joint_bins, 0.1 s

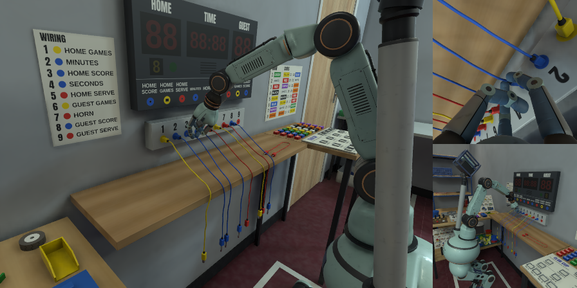R joints -11 9 98 -14 34 20, 564 84 988, 49 0 -87, 87 0 49, 18, tips 0 29 102, 10 5 147, -10 6 147. Torso joints 154. Base. Camera -92 719 1262, 62 -72 -32, -74 -67 5

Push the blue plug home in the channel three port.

128 128 128 128 128 128 4 128 128 128 126 127 127 130 127 127 128 128 128 128
